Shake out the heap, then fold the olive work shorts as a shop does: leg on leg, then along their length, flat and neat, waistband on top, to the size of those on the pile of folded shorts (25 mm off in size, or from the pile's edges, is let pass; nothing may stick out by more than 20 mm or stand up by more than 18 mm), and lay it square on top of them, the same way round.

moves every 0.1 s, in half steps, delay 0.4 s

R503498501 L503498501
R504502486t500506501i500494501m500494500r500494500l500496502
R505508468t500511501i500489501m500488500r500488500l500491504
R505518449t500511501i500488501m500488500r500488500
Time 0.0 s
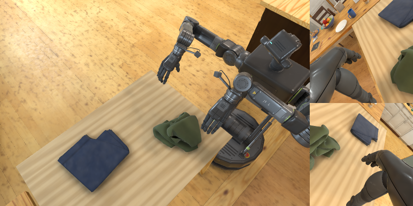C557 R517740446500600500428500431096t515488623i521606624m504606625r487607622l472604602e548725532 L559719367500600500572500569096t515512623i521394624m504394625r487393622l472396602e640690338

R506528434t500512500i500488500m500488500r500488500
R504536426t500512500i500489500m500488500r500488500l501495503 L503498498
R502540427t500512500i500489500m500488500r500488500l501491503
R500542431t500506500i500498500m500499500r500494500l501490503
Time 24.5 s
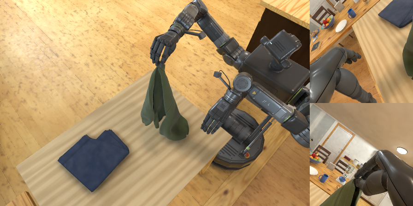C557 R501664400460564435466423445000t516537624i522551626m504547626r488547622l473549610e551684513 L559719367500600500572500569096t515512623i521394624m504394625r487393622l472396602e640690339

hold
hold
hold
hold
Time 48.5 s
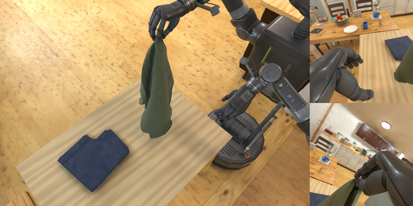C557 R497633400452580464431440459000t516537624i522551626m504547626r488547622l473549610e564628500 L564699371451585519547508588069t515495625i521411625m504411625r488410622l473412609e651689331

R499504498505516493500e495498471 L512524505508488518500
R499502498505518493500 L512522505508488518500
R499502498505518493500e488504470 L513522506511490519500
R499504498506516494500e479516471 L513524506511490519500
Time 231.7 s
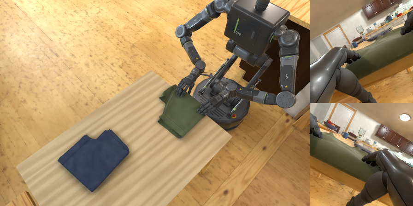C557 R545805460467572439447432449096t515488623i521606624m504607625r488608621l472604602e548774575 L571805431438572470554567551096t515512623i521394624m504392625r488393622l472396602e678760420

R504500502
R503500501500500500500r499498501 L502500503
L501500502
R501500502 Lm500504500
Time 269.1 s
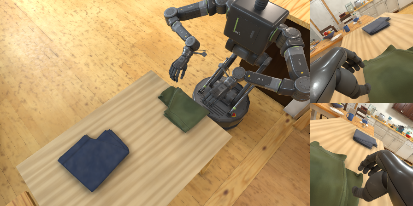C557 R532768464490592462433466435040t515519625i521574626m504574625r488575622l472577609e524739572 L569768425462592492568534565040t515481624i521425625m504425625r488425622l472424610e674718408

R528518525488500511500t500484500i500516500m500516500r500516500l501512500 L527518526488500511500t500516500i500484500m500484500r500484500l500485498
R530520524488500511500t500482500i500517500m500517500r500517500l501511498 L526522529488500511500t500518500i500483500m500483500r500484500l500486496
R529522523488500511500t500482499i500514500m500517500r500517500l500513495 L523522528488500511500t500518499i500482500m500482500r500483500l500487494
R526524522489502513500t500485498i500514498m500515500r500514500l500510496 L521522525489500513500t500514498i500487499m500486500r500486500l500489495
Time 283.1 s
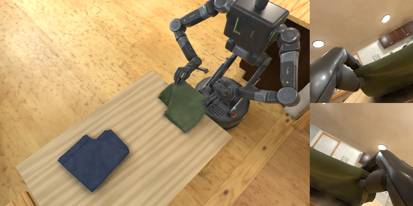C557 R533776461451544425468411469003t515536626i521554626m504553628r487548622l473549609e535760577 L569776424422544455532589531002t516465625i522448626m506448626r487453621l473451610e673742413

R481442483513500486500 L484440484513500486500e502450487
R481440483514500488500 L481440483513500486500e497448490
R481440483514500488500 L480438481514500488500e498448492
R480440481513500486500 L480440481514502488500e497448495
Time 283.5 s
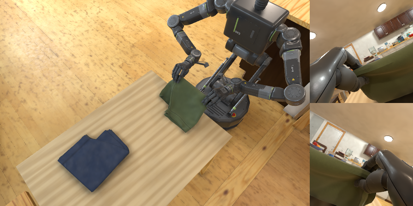C557 R529765458456556430458418460003t515535626i521554626m504553628r487548622l473549609e530752574 L565765420428556460541582540002t516465625i522448626m506449626r487453621l473451610e674731410

R480442481513500486500 L482440480511500487500e495448496
R480440481512500489500 L482440480511500487500e492446498
R482442485512500489500 L482442485512500489500e488446500
R485440486511500487500 L485442486512500489500
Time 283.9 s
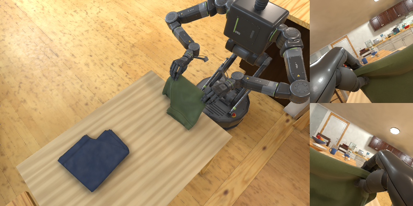C557 R525754454462566435451426453003t515535626i521554626m504553628r487548622l473549609e525743570 L561754417434566466549573547002t516466625i522448626m506449626r487453621l473451610e674721408

R489440488509500488500 L489440488510500490500
R491442492508500491500 L491440492508500491500
R492442493509500492500 L491442492508500491500
R492440493508500493500 L492442493508500491500
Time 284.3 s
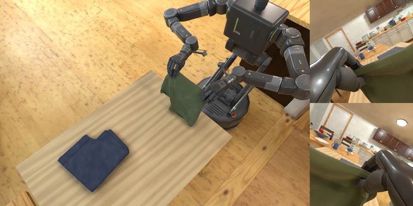C557 R521741450470576442444437446003t515535626i521554626m504552628r487548622l473549609e522733565 L557742412441576472556564553002t516466625i522448626m506449626r487453621l473451610e672710408

R492444493507500492500 L494444494507500492500e495454507
R494446494507500492500 L494444494508500493500
R496452498506500494500 L497452495506500494500
R500466500504500495500 L499466498504500495500
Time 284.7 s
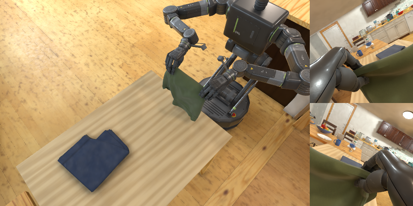C557 R519732448474580447441443443003t515535626i521554626m504552628r487548622l473549609e521725561 L555732411445580477560557557002t516466625i522448626m506449626r487453621l473451610e671702409

R500480500502500496500 L501480502502500496500
L501490502
R501496502
hold
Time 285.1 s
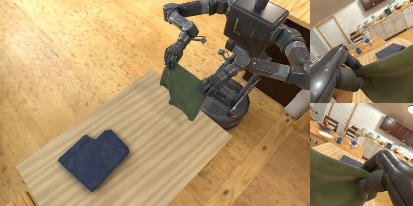C557 R518722447479584451438449440003t515536626i521554626m504552628r487548622l473549609e521719558 L554722409450584481562551559002t516466625i522448626m506449626r487453621l473451610e670695410

hold
hold
hold
hold
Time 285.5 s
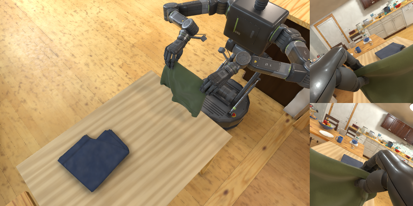C557 R518721447479585451438450440003t515536626i521554626m504552628r487548622l473549609e521718558 L554721409450585481563550560002t516466625i522448626m506449626r487453621l473451610e670694410

hold
hold
hold
hold
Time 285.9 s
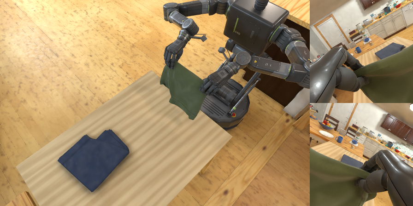C557 R518721447479585451438450440003t515536626i521554626m504552628r487548622l473549609e521718558 L554721409450585481563550559002t516466625i522448626m506449626r487453621l473451610e670694410

hold
hold
hold
hold
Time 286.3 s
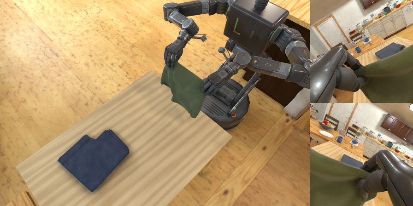C557 R518721447479585451438450440003t515536626i521554626m504552628r487548622l473549609e521718558 L554721409450585481563550559002t516466625i522448626m506449626r487453621l473451610e670694410

hold
hold
hold
hold
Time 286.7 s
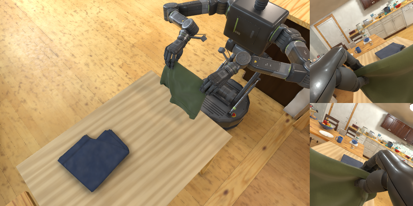C557 R518721447479585451438450440003t515536626i521554626m504552628r487548622l473549609e521718558 L554721409450585481563550560002t516466625i522448626m506449626r487453621l473451610e670694410

hold
hold
hold
hold
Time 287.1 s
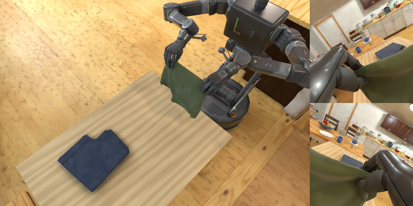C557 R518721447479585451438450440003t515536626i521554626m504552628r487548622l473549609e521718558 L554721409450585481563550560002t516466625i522448626m506449626r487453621l473451610e670694410

hold
hold
hold
hold
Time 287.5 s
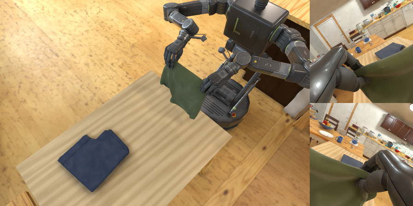C557 R518721447479585451438450440003t515536626i521554626m504552628r487548622l473549609e521718558 L554721409450585481563550560002t516466625i522448626m506449626r487453621l473451610e670694410

hold
hold
hold
hold
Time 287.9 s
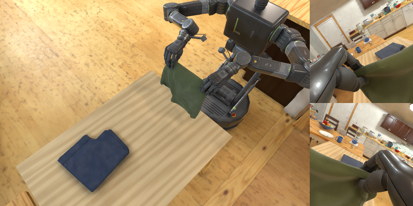C557 R518721447479585451438450440003t515536626i521554626m504552628r487548622l473549609e521718558 L554721409450585481563550560002t516466625i522448626m506449626r487453621l473451610e670694410

hold
hold
hold
hold
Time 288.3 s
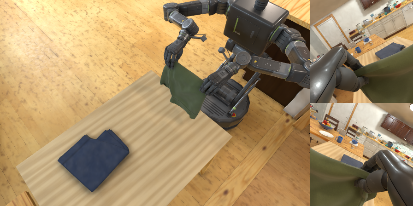C557 R518721447479585451438450440003t515536626i521554626m504552628r487548622l473549609e521718558 L554721409450585481563550560002t516466625i522448626m506449626r487453621l473451610e670694410

hold
hold
hold
hold
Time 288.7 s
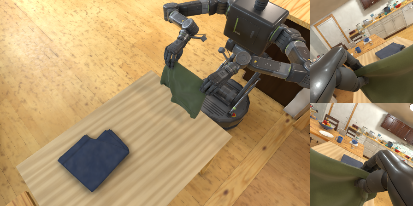C557 R518721447479585451438450440003t515536626i521554626m504552628r487548622l473549609e521718558 L554721409450585481563550560002t516466625i522448626m506449626r487453621l473451610e670694410

B502502500
B507509500
B515520500
B522531500
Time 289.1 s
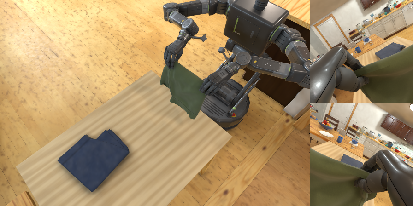C557 R518721447479585451438450440003t515536626i521554626m504552628r487548622l473549609e521718558 L554721409450585481563550560002t516466625i522448626m506449626r487453621l473451610e670694410

B529539500
B534546499
B537551499
B539553499
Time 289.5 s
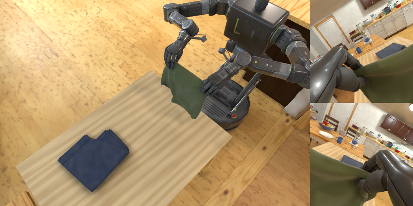C557 R518721442479584450437450440003t515536626i521554626m504552628r487548622l473549609e522718548 L554720404450585481563550559002t516466625i522448626m506449626r487453621l473451610e671695401

B539552500
B537549500
B533545500
B528538499
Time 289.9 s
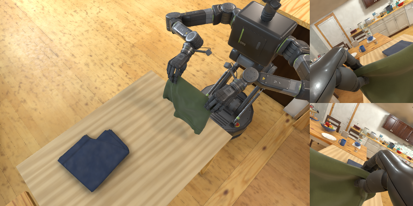C557 R522721416479585451437450440003t515536626i521554626m504552628r487548622l473549609e525718524 L558721379450585481563550559002t516466625i522448626m506449626r487453621l473451610e674694376

B522530500
B514519500
B506509500
B501505497
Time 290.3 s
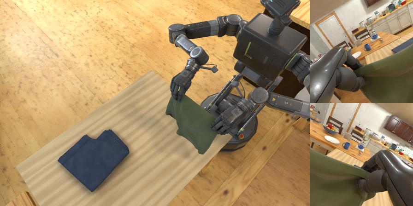C557 R525721391479585451437450440003t515536626i521554626m504552628r487548622l473549609e528718500 L561721353450585482563550560002t516466625i522448626m506449626r487453621l473451610e677694352

B500508491
B501516484
B502525477
B502533471
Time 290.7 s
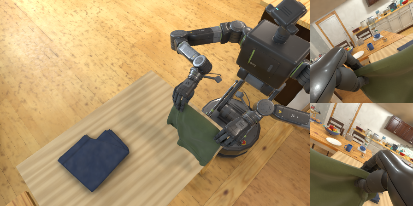C557 R526721383479585451437450440003t515536626i521554626m504552628r487548622l473549609e530718495 L562721345450585482563550559002t516466625i522448626m506449626r487453621l473451610e678694346

B503539464
B504545458
B504550453
B505555449
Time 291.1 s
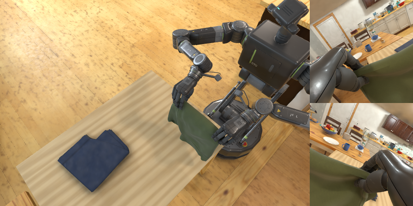C557 R526721385477585452434450444003t515536626i521554626m504552628r487548622l473549609e537718494 L560721345450585484566550556002t516466625i522448626m506449626r487453621l473451610e676695338

B505560445
B506564440
B507567437
B508568436
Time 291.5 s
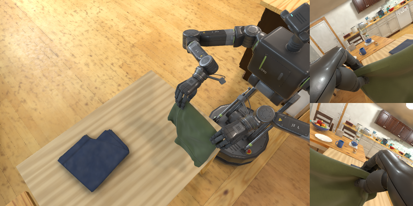C557 R529721386471585455428450452003t514536626i521554626m504553628r487548622l473549609e554718494 L557721343448585490573550547002t516466625i522448626m506449626r487453621l473451610e670694320

B507570434
B507571434
B507570435
B507569436
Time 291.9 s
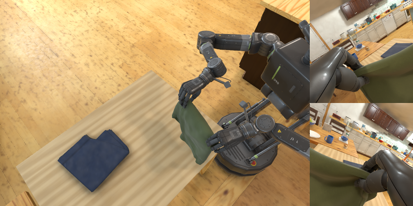C557 R532721388463585461421450466003t514536626i521554626m504553628r487549622l473549609e575718489 L552721340447585500580550534002t517466625i522448626m506449626r487453621l473451610e659694297

B507568436
B507565439
B506561443
B505557447
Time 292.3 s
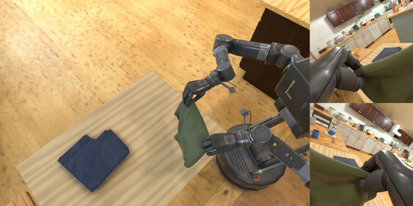C557 R535721389457585469415450481003t514536626i521554626m504553628r487549622l473549609e598718480 L546721338448585510585550518002t517466625i522448626m506449626r487453621l473451610e643694276

B504552452
B504546457
B503540462
B503534469
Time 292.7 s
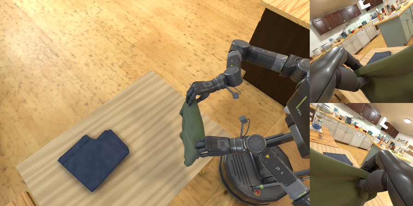C557 R538721389452585477413450496003t514536626i521554626m504553628r487549622l473549609e615718469 L540721337450585519587550503002t517466625i522448626m506449626r487453621l473451610e626694260

B502527475
B501519482
B500512489
B500506495
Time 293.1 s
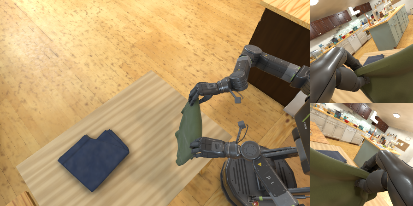C557 R540721389450585483414450507003t513536626i521554626m504553628r487549622l473549609e626718460 L536721337453585525586550493002t518466625i522448626m506449625r487453621l473451610e612694251

B502506495
B505512491
B509522485
B512531479
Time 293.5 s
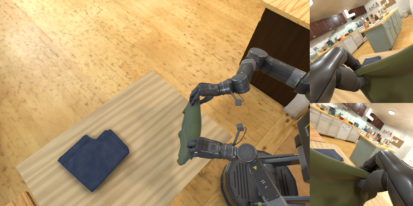C557 R541721389449585485414450511003t513536626i521554626m504553628r487549622l473549609e629718457 L534721338454585527586550489002t518466625i522448626m506449625r487453621l473451610e608694248

B515539473
B518546468
B521553463
B523557459
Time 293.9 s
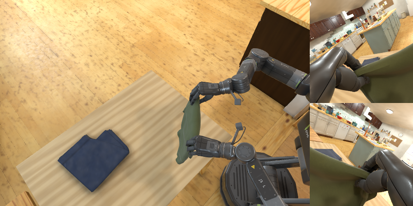C557 R540721389448585487415450514003t513536626i521554626m504553628r487549623l473549609e629718451 L531721338455585528585550486002t518466625i522448626m506449625r487453621l473451610e600694244

B524561456
B526564454
B527566453
B528567452
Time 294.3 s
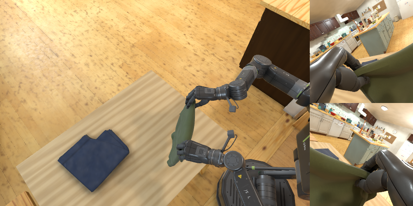C557 R533721384447585493417450523003t513536626i521554626m504553628r487549623l473549609e629718437 L519721334458585533583550476002t518466625i522448626m506450625r487453621l473451610e579694234

B527566453
B526564454
B524561457
B523557460
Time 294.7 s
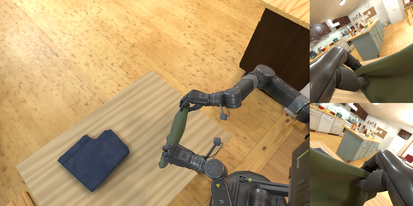C557 R526721380447585499420450533003t513536626i521554626m504553628r487549623l473549609e628718420 L506721332463585538580550466002t518466625i522448626m506450625r487453621l473451610e550694226

B521551464
B518544468
B515538473
B511530479
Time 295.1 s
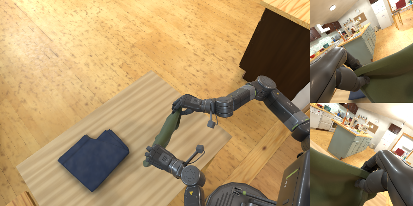C557 R517721377447585506425450543003t513536626i521554626m504553628r487549623l473549609e624718403 L491721332468585542575550456002t519466625i522448626m506450625r487453621l473451610e521694221

B508522485
B504512491
B502506497
B504509499
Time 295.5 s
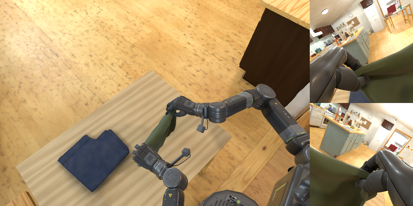C557 R511721375448585511429450550003t513536626i521554626m504553628r487549623l473549609e620718394 L481721333472585545571550450002t519466625i522448626m506450625r487453621l473451610e503694220

B509520498
B514533496
B518543495
B522552495
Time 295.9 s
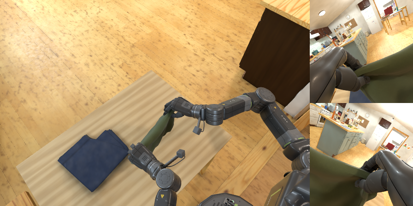C557 R510721375448585512430450551003t513536626i521554626m504553628r487549623l473549609e618718391 L479721333473585546569550448001t519466625i522448626m506450625r487453621l473451610e498694219

B525558494
B527560493
B526560493
B525557493
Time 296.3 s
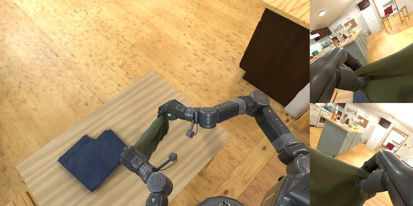C557 R497721368448585513431450552003t513536626i521554626m504553628r487549623l473549609e603718381 L465721327473585546569550448001t519466625i522448626m506450625r487453621l473451610e482695211

B523553494
B520545495
B515535496
B510524497
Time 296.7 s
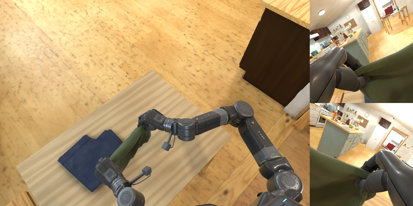C557 R475721357449585514432450553003t513536626i521554626m504553628r487549623l473549609e583718368 L443721316474585546568550446001t519466625i522448626m506450625r487453621l473451610e458694200

B505511499
hold
hold
hold
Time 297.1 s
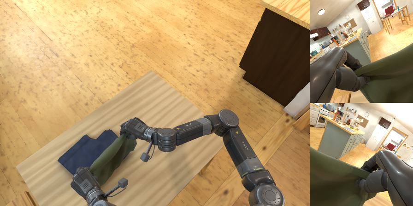C557 R460721349449585515432450554003t513536626i521554626m504553628r487549623l473549609e570718360 L427721309475585547567550445001t519466625i522448626m506450625r487453621l473451610e442694194

hold
hold
hold
hold
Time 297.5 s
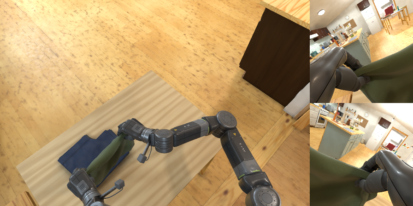C557 R460721349449585514433450555003t513536626i521554626m504553628r487549623l473549609e569718360 L427720309475585547567550445001t519466625i522448626m506450625r487453621l473451610e442694194

hold
hold
R502498499 L502498499
hold
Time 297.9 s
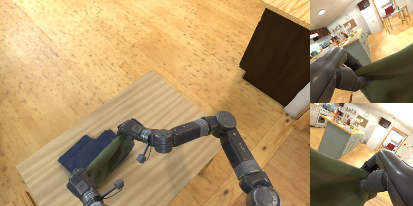C557 R459721349449585514432450554003t513536626i521554626m504553628r487549623l473549609e569718360 L426721308475585547567550445001t519466625i522448626m506450625r487453621l473451610e442694194

hold
hold
hold
hold
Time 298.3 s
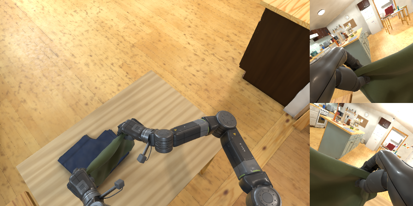C557 R459721349449585514433450554003t513536626i521554626m504553628r487549623l473549609e569718360 L426721309475585547567550445001t519466625i522448626m506450625r487453621l473451610e442694194

hold
hold
hold
hold
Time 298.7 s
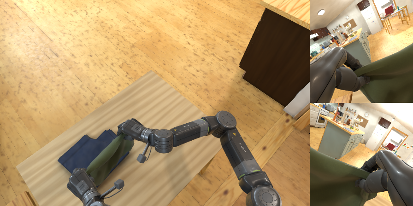C557 R459721349449585514433450554003t513536626i521554626m504553628r487549623l473549609e569718360 L426721309475585547567550445001t519466625i522448626m506450625r487453621l473451610e442694194

hold
hold
hold
hold
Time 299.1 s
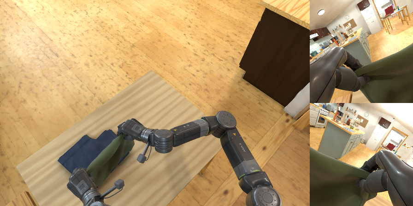C557 R459721349449585514433450554003t513536626i521554626m504553628r487549623l473549609e569718360 L426721309475585547567550445001t519466625i522448626m506450625r487453621l473451610e442694194

hold
hold
hold
hold
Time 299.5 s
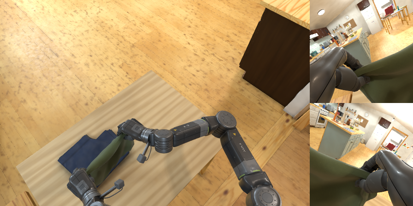C557 R459721349449585514433450554003t513536626i521554626m504553628r487549623l473549609e569718360 L426721309475585547567550445001t519466625i522448626m506450625r487453621l473451610e442694194

hold
L501496497
R503494498 L501494497
Re497504502 Le498504501
